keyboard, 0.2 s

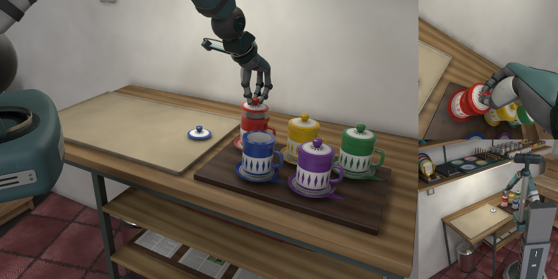R 119 317 901, 0 100 0, 77 0 64, 11, tips 16 32 124, 21 56 125, 4 59 126. Base. Camera 484, 0 44 90, 100 0 0

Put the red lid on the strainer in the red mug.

> d2 e1 x10
